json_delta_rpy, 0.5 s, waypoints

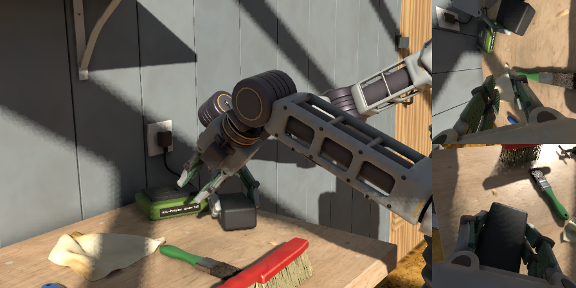R 610 -155 49, -10 57 -81, 99 15 -1, 72. L 691 19 157, 41 -58 -71, -67 33 -66, 29. Camera 721 891 417, -7 -97 -21, -100 7 -2

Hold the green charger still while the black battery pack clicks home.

{"right": {"position": {"x": 17.0, "y": -41.4, "z": 70.0}, "rotation": {"roll": -0.2, "pitch": -0.1, "yaw": -18.2}, "grip": 0.50}, "left": {"position": {"x": -1.5, "y": -19.9, "z": -5.0}}}
